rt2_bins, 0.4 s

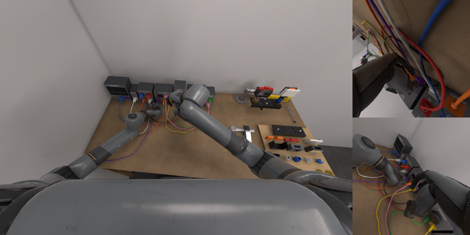R 491 8 978, 4 6 -100, 82 56 6, 19, tips 17 22 108, 26 71 109, 6 44 75, -13 40 67. L 606 129 863, 99 -6 -12, 11 88 47, 7, tips 21 -30 123, 25 -64 123, 6 -43 115, -12 -33 68. Base. Head 0 58. Camera 119 0 1483, 53 0 -85, 0 -100 0

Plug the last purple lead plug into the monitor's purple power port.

0 128 129 128 128 128 128 204 128 128 128 128 128 128 128 128 128 128 128 128 78 126 181 107 131 134 230 128 128 128 128 129 129 128 127 128 128 128 128 128 128 128 128 128
